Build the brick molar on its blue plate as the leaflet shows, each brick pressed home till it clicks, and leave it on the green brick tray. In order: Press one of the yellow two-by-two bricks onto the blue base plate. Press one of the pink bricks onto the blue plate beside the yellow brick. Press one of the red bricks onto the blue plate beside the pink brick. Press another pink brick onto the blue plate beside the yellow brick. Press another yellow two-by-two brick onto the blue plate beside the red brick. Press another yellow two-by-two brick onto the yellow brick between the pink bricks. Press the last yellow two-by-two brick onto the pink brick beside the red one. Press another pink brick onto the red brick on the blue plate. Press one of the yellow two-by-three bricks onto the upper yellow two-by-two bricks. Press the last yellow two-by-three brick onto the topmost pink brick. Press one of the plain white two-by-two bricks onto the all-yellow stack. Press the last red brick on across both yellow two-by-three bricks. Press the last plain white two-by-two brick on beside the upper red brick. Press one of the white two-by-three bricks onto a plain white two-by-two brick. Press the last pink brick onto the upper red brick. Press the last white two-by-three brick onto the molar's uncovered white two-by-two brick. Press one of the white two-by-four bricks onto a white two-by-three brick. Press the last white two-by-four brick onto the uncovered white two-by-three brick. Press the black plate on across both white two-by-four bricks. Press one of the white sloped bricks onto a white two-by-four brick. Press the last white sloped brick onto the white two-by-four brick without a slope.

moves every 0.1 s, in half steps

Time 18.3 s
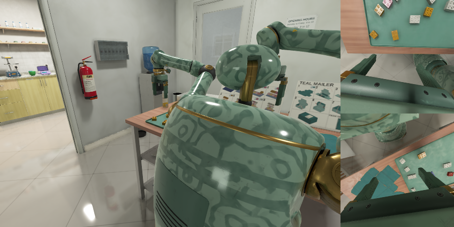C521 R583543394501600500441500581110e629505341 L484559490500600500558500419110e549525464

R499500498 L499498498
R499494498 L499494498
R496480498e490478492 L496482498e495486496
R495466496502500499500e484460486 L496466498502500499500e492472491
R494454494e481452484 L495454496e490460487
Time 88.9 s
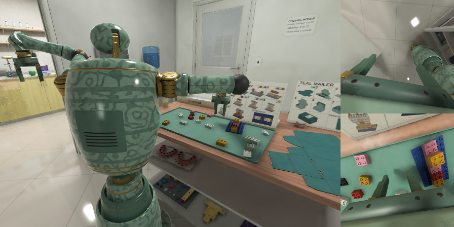C521 R581597507501600501572500431048e577533434 L297532490500600500600500491110e361501513

R424514552501522502500
R426518551501520502500e496484561
R431518548501520502500
R441516541500522500500
R455516530500520500500
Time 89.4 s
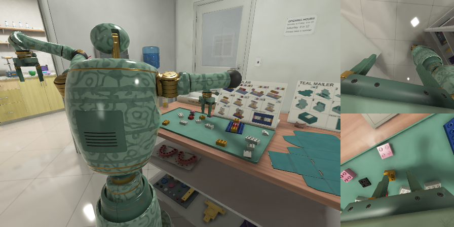C521 R561602521501600501557500418048e575530451 L297532490500600500600500491110e361501513

R469510522501514502500
R483504511501508502500
hold
hold
R502500499
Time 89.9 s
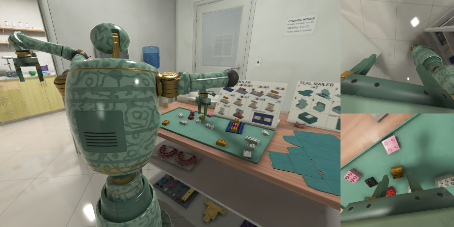C521 R557603524500600501551501414048e574530455 L297532490500600500600500491110e361501513

R500502500
R500514500
R502524499500502500500
R502524499
R500520500
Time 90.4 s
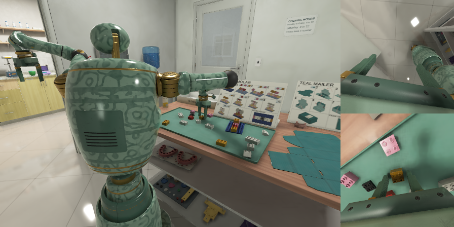C521 R557608524500600501550501413048e574531456 L298532490500600500600500491110e361501513

R499510498
hold
hold
R500498500502500499460
R500498500502500499460
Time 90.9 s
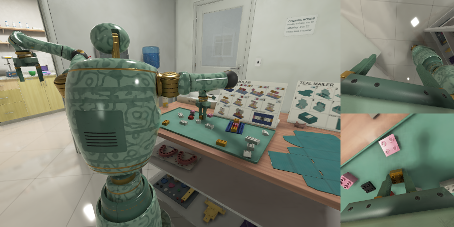C521 R557609524501600501550501413030e574531456 L297532490500600500600500491110e361501513

R500498500500500500469
hold
R499496498
R499478498
R502460496
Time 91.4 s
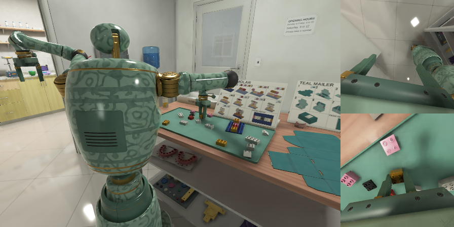C521 R557606524500600501550501413030e574531455 L298532490500600500600500491110e361501513

R517458485500494500500
R535466469500486500500
R549476453498482501500
R560482441498480501500
R566482435499480498500
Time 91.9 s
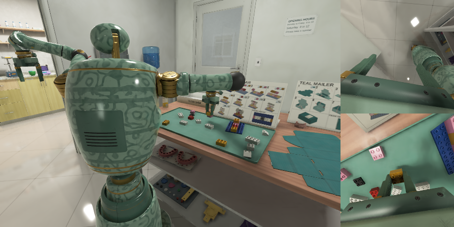C521 R569598512500600501562501422030e577531442 L298532490500600500600500491110e361501513

R569482433499480498500
R569484433500478500500
R571486432500478500500
R571488432499478498500e491522440
R569492433499478498500e492522449
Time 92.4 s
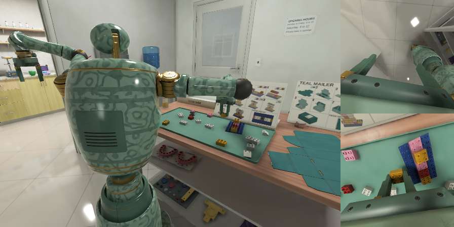C521 R589594494500600502577501436030e576536422 L297532490500600500600500491110e361501513

R565498438499480498500e491514456
R559500444497480499500e492506465
R545500458497482499500e494502475
R530502472499484498500e495504484
R515506486e497504492
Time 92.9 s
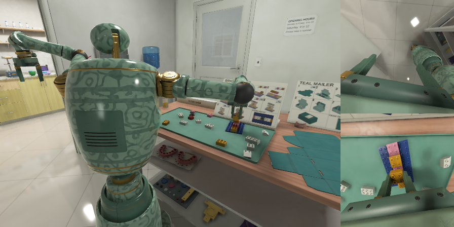C521 R601595482501600501587500450030e574539413 L297532490500600500600500491110e361501513

R504510495e500502500
hold
hold
hold
R500506500
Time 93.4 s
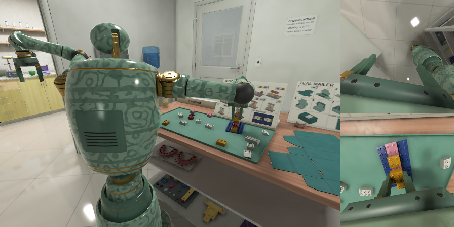C521 R602596482501600501587500450030e574539413 L297532490500600500600500491110e361501513

R500514500500498500500
R500518500
R500516500
R501514502
R501512502
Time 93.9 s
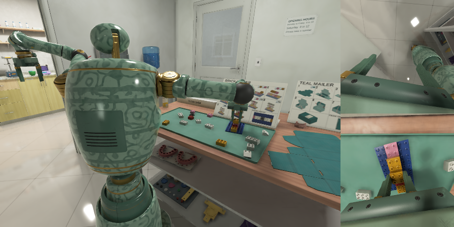C521 R602600482501600500587499451030e574539414 L297532490500600500600500491110e361501513

R501510502
R500512500
R499518498
R499526498
R501528497
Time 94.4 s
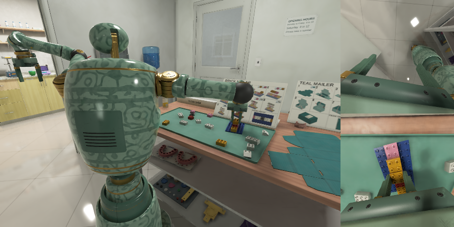C521 R602602482502600501587498451030e575539415 L297532490500600500600500491110e362501513

hold
hold
hold
R499510498
R499500498500500500518
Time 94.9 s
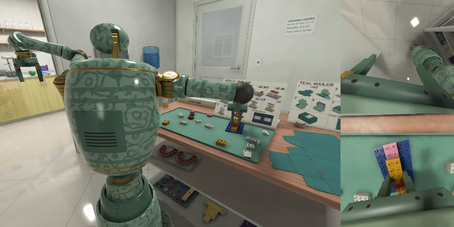C521 R602603482501600501587499451030e575539414 L297532490500600500600500491110e361501513

R499498498
hold
hold
R500496500
R501478502
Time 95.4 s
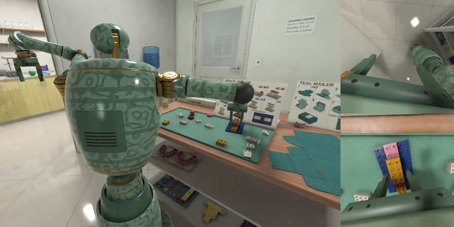C521 R602602482501600501587499451048e574539414 L298532490500600500600500491110e361501513

R498462504
R480466522
R463478547
R451488566
R440494575
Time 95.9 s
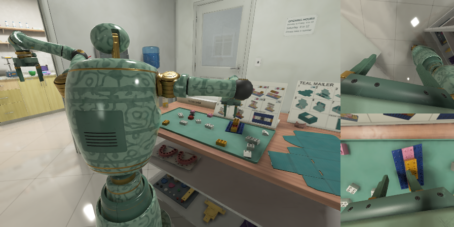C521 R595595491501600501587499451048e576536420 L297532490500600500600500491110e361501513

R435496578
R431498583
R432500584501502502500
R432500584
R432502584e490478586
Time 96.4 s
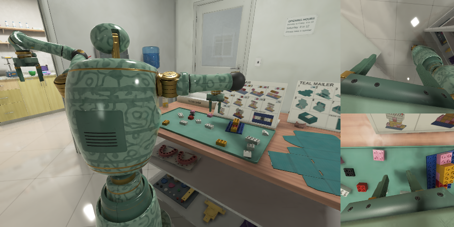C521 R574595517501600500587500450048e577531442 L298532490500600500600500491110e361501513

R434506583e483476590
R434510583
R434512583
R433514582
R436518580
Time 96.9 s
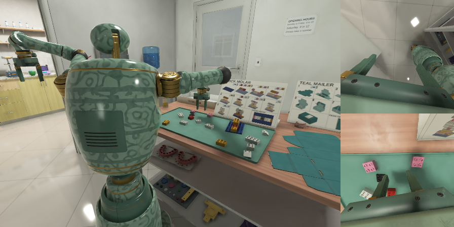C521 R556599540501600500587500450048e570527468 L298532490500600500600500491110e361501513

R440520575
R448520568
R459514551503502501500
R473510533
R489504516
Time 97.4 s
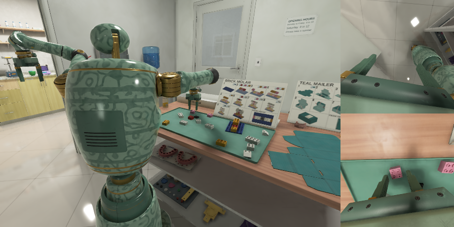C521 R544603554501600501586500449048e559530484 L297532490500600500600500491110e361501513

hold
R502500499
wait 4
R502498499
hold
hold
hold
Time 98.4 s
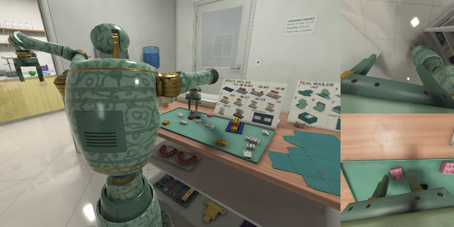C521 R544603555500600502586500449048e558530485 L297532490500600500600500491110e361501513

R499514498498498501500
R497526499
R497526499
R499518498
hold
